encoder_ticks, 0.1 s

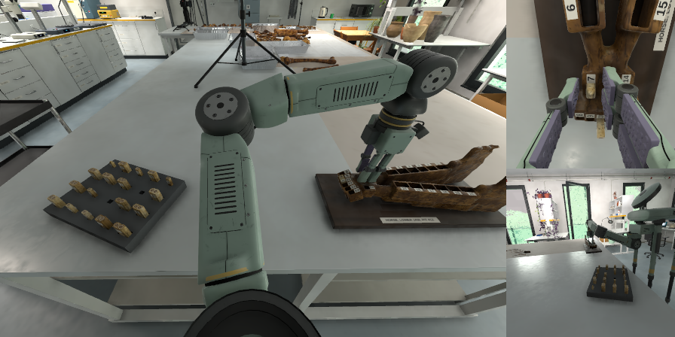R joints -14 112 77 97 66 99 1, 600 -307 101, 0 0 -100, -100 -1 0, 26. Torso joints 617. Base. Head -1 43. Camera 239 -1 451, 73 -1 -68, -1 -100 0
1892,3321,2925,3156,2803,3176,2065,26,617,0,0,2048,2042,2537

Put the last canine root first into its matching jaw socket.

1894,3334,2911,3140,2790,3193,2071,26,617,0,0,2048,2042,2537
